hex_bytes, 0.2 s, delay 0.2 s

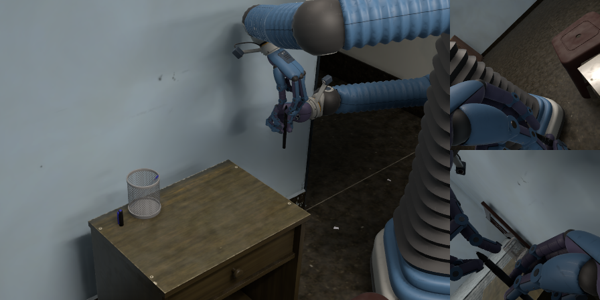R 187 977 1658, -17 -1 -98, -98 0 17, 6, tips 15 31 144, 24 52 143, 6 52 142, -10 36 58. L 178 910 1658, 2 100 -4, -80 4 60, 16, tips 14 -27 144, 23 -58 143, 6 -58 142, -8 -32 71. Camera 1560, 1 54 84, 100 -2 0

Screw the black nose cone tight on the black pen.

800800800800800800FFF80080080080080080080080080080080080080F80380780980A496DDA800800800800800800800800800800800800
